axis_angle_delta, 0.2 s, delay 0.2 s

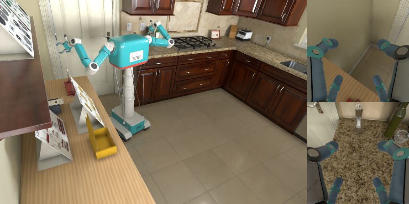R 276 -560 357, 79 -14 -60, -54 -62 -57, 89, tips 0 -51 123, 52 0 123, 0 52 123, -52 0 123. L 256 629 327, 81 32 -49, 56 -64 53, 90, tips 0 52 123, 52 0 124, 0 -52 124, -52 0 124. Base. Camera -1665 1384 1029, 55 -63 -55, -71 -70 9

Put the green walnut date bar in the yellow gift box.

right position: 0.0 0.0 0.0; gripper: 8.9; thumb: 0.0 -0.1 0.1; index: 0.0 0.0 0.0; middle: 0.0 0.0 0.0; ring: 0.0 0.0 0.0
left position: -2.0 8.3 -5.3; rotation: -0.19 0.10 0.98 13.7; gripper: 9.0; thumb: 0.0 0.0 0.1; index: 0.0 0.0 0.0; middle: 0.0 0.0 0.0; ring: 0.0 0.0 0.0
base: 0.0 0.0 0.0
